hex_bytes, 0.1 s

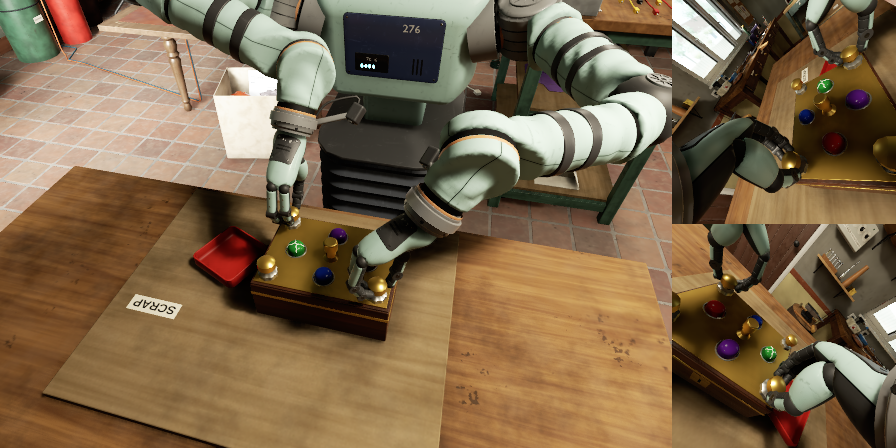R -74 443 477, 0 100 1, -40 1 -92, 18, tips 13 24 104, 20 55 105, 5 54 105. L 46 444 341, 1 100 0, 93 -1 37, 18, tips 12 -25 104, 20 -55 105, 5 -55 105. Base. Camera 558, -1 70 71, 100 2 0

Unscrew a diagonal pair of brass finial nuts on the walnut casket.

8017FA80180280155BF708008008008008008008008008008017F98007F57FC559F668057F2800800800800800800800800800800
